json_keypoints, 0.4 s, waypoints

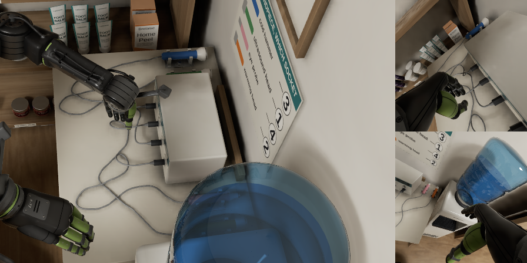R 427 3 377, 0 0 -100, 100 0 0, 96, tips 15 -12 123, 21 106 124, 4 106 125, -13 107 122, -28 104 102. L 497 421 97, 10 -22 -97, 24 -94 24, 15, tips 16 -34 123, 21 -61 124, 4 -66 124, -12 -68 121, -28 -70 109. Base. Camera 598 -342 1309, 6 53 -84, 99 8 12
{"right": {"points": [426.8, 3.4, 496.8, 368.6, 3.3, 376.9, 484.6, 3.3, 376.7], "thumb": [15.0, -12.0, 123.1], "index": [21.1, 105.6, 124.2], "middle": [4.0, 106.3, 125.3], "ring": [-12.5, 106.7, 121.6], "little": [-28.1, 104.4, 102.2]}, "left": {"points": [484.8, 447.6, 213.0, 501.4, 404.9, 100.7, 492.9, 437.7, 92.5], "thumb": [15.8, -34.0, 122.5], "index": [20.8, -61.5, 124.1], "middle": [3.9, -66.2, 124.5], "ring": [-12.2, -68.1, 121.4], "little": [-28.0, -70.2, 109.4]}, "base": [0.0, 0.0, 0.000]}

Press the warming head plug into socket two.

{"right": {"points": [426.7, 3.1, 496.8, 368.5, 3.1, 376.9, 484.5, 3.0, 376.7]}, "left": {"points": [528.5, 474.2, 185.6, 547.0, 427.0, 74.5, 535.9, 470.0, 63.8], "thumb": [15.1, -26.4, 124.3], "index": [21.0, -67.2, 125.5], "middle": [3.9, -67.8, 125.2], "ring": [-12.3, -68.5, 121.4], "little": [-27.8, -70.3, 109.3]}, "base": [0.1, 0.0, 0.000]}
